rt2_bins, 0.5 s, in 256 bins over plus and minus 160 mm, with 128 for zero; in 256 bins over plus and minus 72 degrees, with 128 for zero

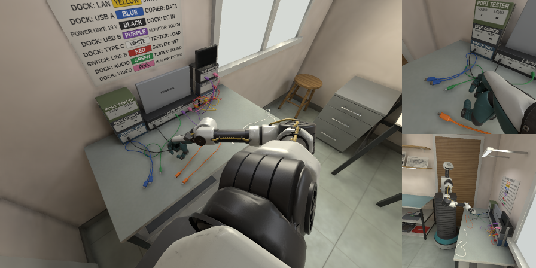R 368 -349 861, -1 50 -87, 100 -2 -2, 10, tips 18 29 107, 18 64 108, 6 43 74, -10 40 66, -21 39 59. Base. Head -56 48. Camera 39 -71 1496, 36 -55 -75, -83 -56 1

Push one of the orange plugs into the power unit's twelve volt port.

0 96 145 104 127 126 144 228 128 128 128 128 128 128 128 128 128 128 128 128 128 128 128 128 128 128 128 128
